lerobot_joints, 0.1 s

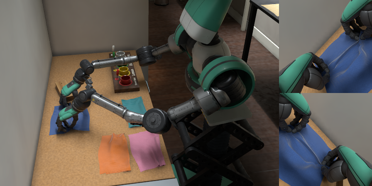R joints 57 31 -42 74 43 -61 11, 667 -203 814, 1 0 -100, 97 25 1, 3, tips 16 43 121, 21 58 124, 4 65 124, -13 60 122, -28 62 109. L joints 65 1 -52 56 23 -63 31, 668 -40 814, 1 0 -100, -97 24 -1, 7, tips 16 -42 120, 21 -56 124, 4 -72 124, -12 -62 122, -27 -86 110. Torso joints 221. Base. Camera 497 1132 1763, -11 -82 -56, -99 14 -1
{"right_j1.pos": 56.9, "right_j2.pos": 31.4, "right_j3.pos": -42.4, "right_j4.pos": 73.6, "right_j5.pos": 43.2, "right_j6.pos": -61.4, "right_j7.pos": 11.0, "right_grip.pos": 4, "right_thumb_x.pos": 16.2, "right_thumb_y.pos": 42.9, "right_thumb_z.pos": 120.7, "right_index_x.pos": 21.2, "right_index_y.pos": 57.5, "right_index_z.pos": 124.1, "right_middle_x.pos": 4.2, "right_middle_y.pos": 65.2, "right_middle_z.pos": 123.7, "right_ring_x.pos": -12.5, "right_ring_y.pos": 59.9, "right_ring_z.pos": 122.0, "right_little_x.pos": -28.1, "right_little_y.pos": 62.1, "right_little_z.pos": 109.4, "left_j1.pos": 65.3, "left_j2.pos": 0.6, "left_j3.pos": -52.3, "left_j4.pos": 56.3, "left_j5.pos": 23.5, "left_j6.pos": -63.3, "left_j7.pos": 30.8, "left_grip.pos": 7, "left_thumb_x.pos": 16.3, "left_thumb_y.pos": -42.1, "left_thumb_z.pos": 120.3, "left_index_x.pos": 21.1, "left_index_y.pos": -55.9, "left_index_z.pos": 123.9, "left_middle_x.pos": 4.4, "left_middle_y.pos": -71.7, "left_middle_z.pos": 124.3, "left_ring_x.pos": -12.3, "left_ring_y.pos": -62.1, "left_ring_z.pos": 121.9, "left_little_x.pos": -27.2, "left_little_y.pos": -85.7, "left_little_z.pos": 110.2, "t1.pos": 220.6, "forward.pos": 0.0, "left.pos": 0.0, "turn_left.pos": 0.0}

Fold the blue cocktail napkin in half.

{"right_j1.pos": 56.7, "right_j2.pos": 31.3, "right_j3.pos": -42.6, "right_j4.pos": 73.0, "right_j5.pos": 43.3, "right_j6.pos": -61.4, "right_j7.pos": 10.8, "right_grip.pos": 0, "right_thumb_x.pos": 17.1, "right_thumb_y.pos": 51.0, "right_thumb_z.pos": 117.7, "right_index_x.pos": 20.8, "right_index_y.pos": 48.7, "right_index_z.pos": 121.9, "right_middle_x.pos": 4.2, "right_middle_y.pos": 65.0, "right_middle_z.pos": 123.7, "right_ring_x.pos": -12.5, "right_ring_y.pos": 59.3, "right_ring_z.pos": 122.0, "right_little_x.pos": -28.0, "right_little_y.pos": 60.9, "right_little_z.pos": 109.4, "left_j1.pos": 65.2, "left_j2.pos": 0.4, "left_j3.pos": -52.4, "left_j4.pos": 55.5, "left_j5.pos": 23.7, "left_j6.pos": -63.4, "left_j7.pos": 30.6, "left_grip.pos": 0, "left_thumb_x.pos": 16.3, "left_thumb_y.pos": -48.1, "left_thumb_z.pos": 118.3, "left_index_x.pos": 20.1, "left_index_y.pos": -49.9, "left_index_z.pos": 121.9, "left_middle_x.pos": 4.4, "left_middle_y.pos": -66.4, "left_middle_z.pos": 123.4, "left_ring_x.pos": -12.3, "left_ring_y.pos": -61.0, "left_ring_z.pos": 121.9, "left_little_x.pos": -27.9, "left_little_y.pos": -88.9, "left_little_z.pos": 109.7, "t1.pos": 220.1, "forward.pos": 0.2, "left.pos": 0.0, "turn_left.pos": 0.0}
